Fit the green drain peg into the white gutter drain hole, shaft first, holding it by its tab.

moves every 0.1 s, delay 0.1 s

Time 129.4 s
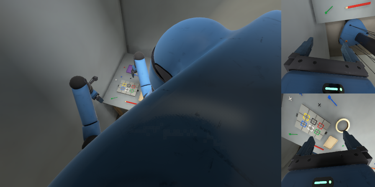C564 R494689390495599510589500546094e517648309 L420667321498600509583506445094e444637245 E447564

hold
B500500498
B500500492
B500500483
B500500475
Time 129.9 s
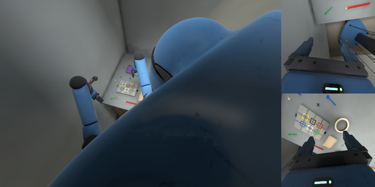C564 R494689390495599511589500546094e517648309 L420667321498600509583506445094e444637245 E447564

B500500467
B500500459
B500500452
B500500446
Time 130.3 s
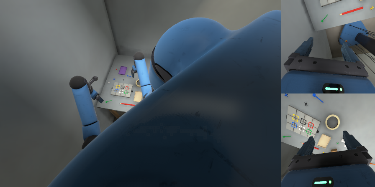C564 R494689390495599510589500546094e517648309 L420667321498600509583506445094e444637245 E447564

B500500440
B500500434
B500500429
B500500426
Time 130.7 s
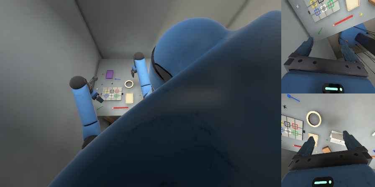C564 R494689390495599510589500546094e515648309 L420667321498600509583506445094e444637243 E447564

B500500423
B500500420
B500500419
B500500419
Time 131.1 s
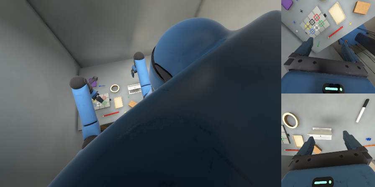C564 R494689390494599510589500546094e517648308 L420667321498600509583506445094e444637245 E447564

B500500419
B500500421
B500500424
B500500426
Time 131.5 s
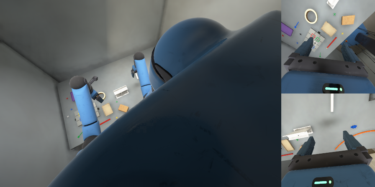C564 R494689390494599510589500546094e517648308 L420667321498600509583506445094e444637245 E447564

B500500429
B500500434
B500500441
B500500447
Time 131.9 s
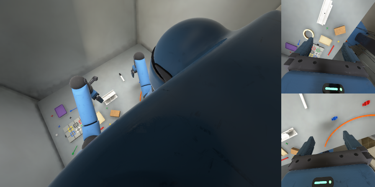C564 R494689390494599510589500546094e517648308 L420667321498600509583506445094e444637245 E447564

B500500453
B500500460
B500500468
B500500475
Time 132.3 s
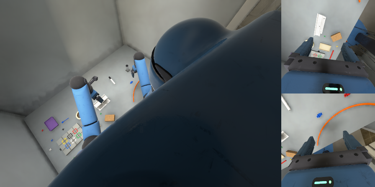C564 R494689390494599510589500546094e516648309 L420667321498600509583506445094e444637244 E447564

B500500484
B500500492
hold
hold
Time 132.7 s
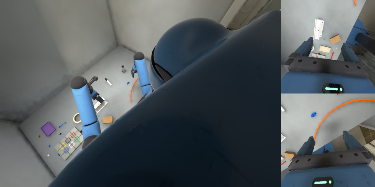C564 R494689390494599510589500546094e517648308 L420667321498600509583506445094e444637245 E447564

hold
E510499
E532496
E563492
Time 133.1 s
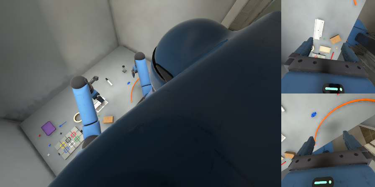C564 R501689390495599511591500543094e520648308 L424667324499600509581506441094e445637247 E449564

E595487
E623484
E641481
E650480
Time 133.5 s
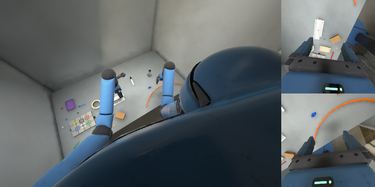C560 R573690372500599512600500496094e552649290 L475668349503600508545506411094e457638271 E477560

E647481
E633483
E609486
E578489
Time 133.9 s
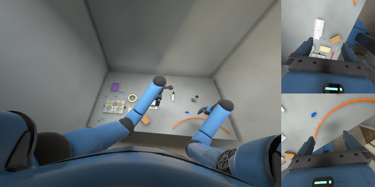C556 R639691305507599510580500440094e576650249 L545669342507600505487506401094e486639287 E511556

hold
hold
hold
hold
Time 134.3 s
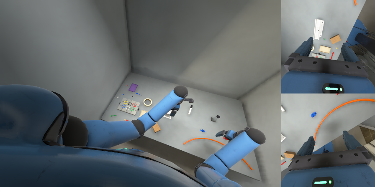C554 R649692283508599508570500429094e578651238 L561670334508600504472506404094e495640289 E520554

hold
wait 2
R500501500 L500501500
R500505500e500506500 L500505500e500506500
R500513500e500514500 L500513500e500514500
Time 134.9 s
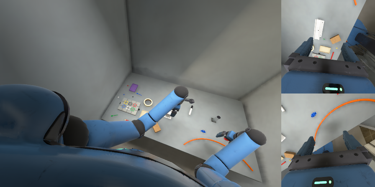C554 R649692283509599508570500429094e578651238 L562670334508600504472506404094e495640289 E520554

R500520500e500520500 L500520500e500520500
R500525500e499521499 L500525500e499522499
R500526500e499521499 L500526500e498522499
R499523500e499521499 L500523500e499521499
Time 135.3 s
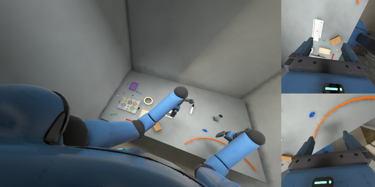C554 R649694283508599508570500429094e577651237 L561672334508600504472506404094e495640288 E520554

R499519500e500520500 L499519500e500520500
R500518500e500520500 L499518499e500520500
R500518500e500520500 L500519499e500520500
R500515499e501520500 L500515500e501519501
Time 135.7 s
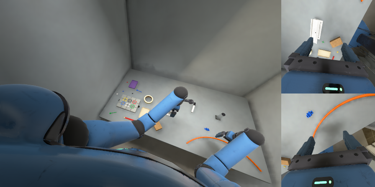C554 R649693283508599508570500429094e577651237 L561672334508600504472506404094e495640288 E520554

R500508500e501515501 L500507500e502513501
hold
R500499500 L500500500
hold
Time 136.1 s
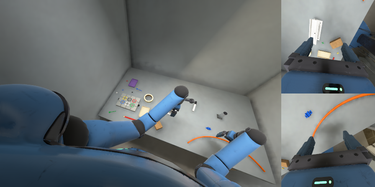C554 R649691283508599508570500429094e578651237 L561670334508600504472506404094e495640289 E520554

hold
L489501502504505499460
L477503505508511498460
L464505508511517498460
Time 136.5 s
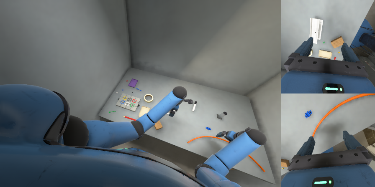C554 R649692283508599508570500429094e577651237 L556670335510599509464512407086e490643286 E520554

L454507510513521499460
L450508510513523501465
L450508509512523502500
L450509509510523503500
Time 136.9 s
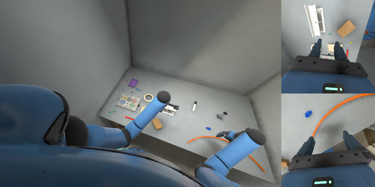C554 R649691283508599508570500429094e578651238 L536674339516596524436528429036e473651277 E520554

L450511509509523504500
L450511508508523505500
L451511508506522506500
L451512508505522507500
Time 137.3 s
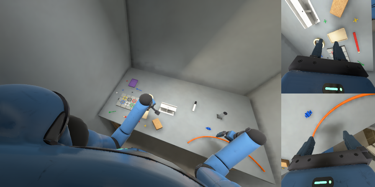C554 R649692283508599508570500429094e578651238 L513678342519594529414530458036e459654266 E520554

L450513507504523508500
L450514507503524508500
L451515507503524508500
L451516506502524508500
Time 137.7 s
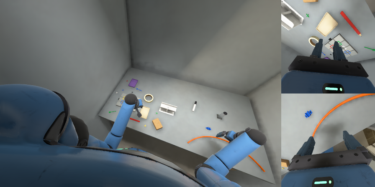C554 R649692283508599508570500429094e578651238 L489685346518595526402520498036e454654259 E520554

L451516506500525508500
L451517506499526508500
L451518506499526508500
L451519506499527508500
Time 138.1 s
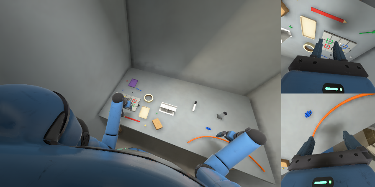C554 R649692283508599508570500429094e578651238 L467693348517597518407509536036e454654259 E520554

L452520506498529508500
L452521506498530508500
L453523505498531507500
L454524505498533506500
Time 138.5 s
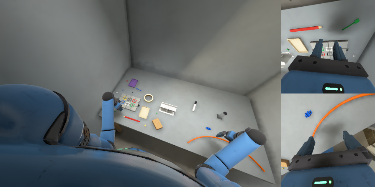C554 R649692283508599508570500429094e578651238 L449702350514599510429503570036e454654266 E520554

L456525506498534506500
L463523505499531505500
L471520504500527503500
L481515503500520502500
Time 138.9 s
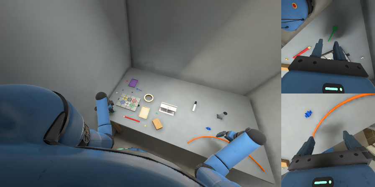C554 R649692283508599508570500429094e578651237 L431713352511599502471501596036e450653274 E520554

L487510502501514502500
L493506501501509501500
L496503501501505500500
hold
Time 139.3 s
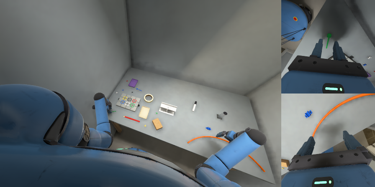C554 R649692283508599508570500429094e578651238 L428715352511599502483500599036e449653276 E520554

hold
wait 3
L501500500
hold
hold
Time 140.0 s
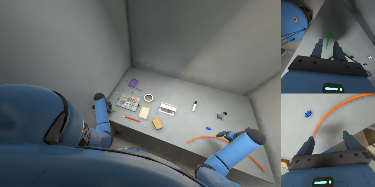C554 R649692283508599508570500429094e578651238 L429715352511599502483500599036e449653276 E520554

hold
L500500500500500500493
L499502499
L499504499
L499505499
L499505500
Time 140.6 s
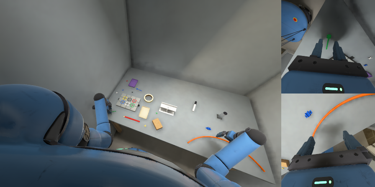C554 R649692283508599508570500429094e578651238 L428717352511599502483500599031e449653276 E520554

L499505500
L500504500
L500504500
L500505500
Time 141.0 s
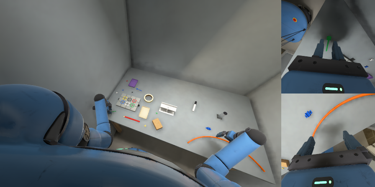C554 R649692283508599508570500429094e578651238 L428719352511599502483500599029e449653276 E520554

L499505499
L499504499
L500504500
L500504500
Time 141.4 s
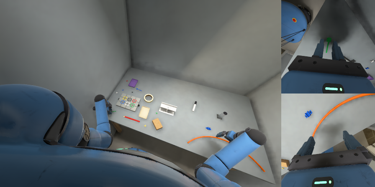C554 R649692283508599508570500429094e578651238 L428721352511599502483500599029e449653276 E520554

L500503500
L500503500
L500503500
L500503500
